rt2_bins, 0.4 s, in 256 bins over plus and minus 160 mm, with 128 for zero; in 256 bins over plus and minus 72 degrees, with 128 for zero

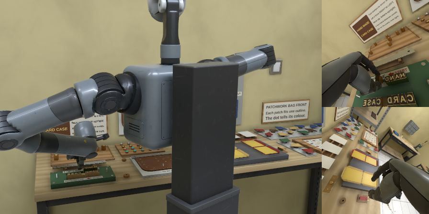R 318 -457 223, 1 0 -100, -65 -76 -1, 12, tips 16 26 123, 25 66 125, 6 44 75, -13 40 67. L 460 143 58, 17 -6 -98, -99 2 -17, 5, tips 16 -30 123, 25 -59 125, 6 -45 63, -14 -42 56. Base. Camera -787 705 578, 77 -61 -21, -62 -78 0

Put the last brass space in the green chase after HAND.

0 128 128 128 128 128 128 221 128 128 128 128 128 128 128 128 128 128 128 128 127 129 124 128 128 128 255 128 128 128 128 128 128 128 128 128 128 128 128 128 128 128
